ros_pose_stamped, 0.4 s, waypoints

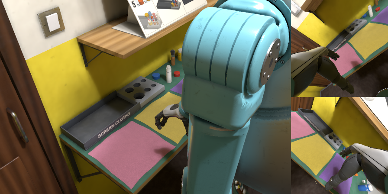R 323 -349 211, 0 0 -100, 100 0 0, 96, tips 15 -12 123, 21 106 124, 4 106 125. L 284 -11 171, 0 0 -100, -100 0 0, 96, tips 15 12 123, 21 -106 124, 4 -106 125. Base. Camera -98 532 813, 54 -59 -60, -78 -63 -9
right_pose: {position: {x: 0.3233, y: -0.3487, z: 0.2113}, orientation: {x: -0.707, y: -0.707, z: 0.000, w: 0.000}}
right_gripper: {position: 0.0960}
right_thumb: {thumb_x: 0.0150, thumb_y: -0.0120, thumb_z: 0.1231}
right_index: {index_x: 0.0212, index_y: 0.1056, index_z: 0.1243}
right_middle: {middle_x: 0.0040, middle_y: 0.1063, middle_z: 0.1253}
left_pose: {position: {x: 0.2836, y: -0.0107, z: 0.1707}, orientation: {x: -0.707, y: 0.707, z: 0.000, w: 0.000}}
left_gripper: {position: 0.0960}
left_thumb: {thumb_x: 0.0152, thumb_y: 0.0120, thumb_z: 0.1231}
left_index: {index_x: 0.0212, index_y: -0.1056, index_z: 0.1243}
left_middle: {middle_x: 0.0041, middle_y: -0.1062, middle_z: 0.1253}
base: {forward: 0.0000, left: 0.0000, turn_left: 0.000}

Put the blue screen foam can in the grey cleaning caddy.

right_pose: {position: {x: 0.3233, y: -0.3485, z: 0.2113}, orientation: {x: -0.707, y: -0.707, z: 0.000, w: 0.000}}
left_pose: {position: {x: 0.2835, y: -0.0105, z: 0.1707}, orientation: {x: -0.707, y: 0.707, z: 0.000, w: 0.000}}
base: {forward: 0.0425, left: -0.1025, turn_left: -0.022}
